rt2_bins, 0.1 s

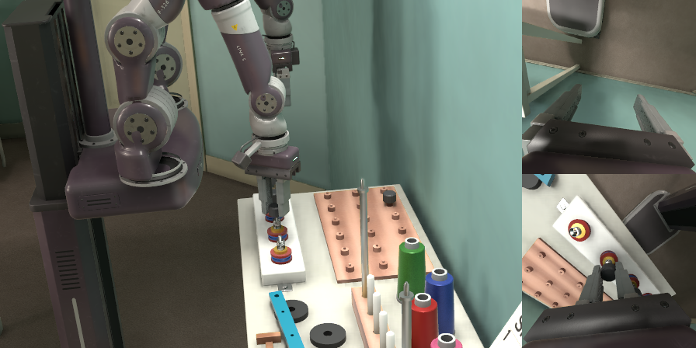R 285 -220 77, 0 0 -100, -85 53 0, 25. L 357 315 121, 0 0 -100, 0 100 0, 94. Base. Camera 199 -1622 776, 4 91 -41, 99 -8 -7

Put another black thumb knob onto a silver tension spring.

0 128 127 125 128 128 128 200 128 128 128 128 128 128 0 128 128 128
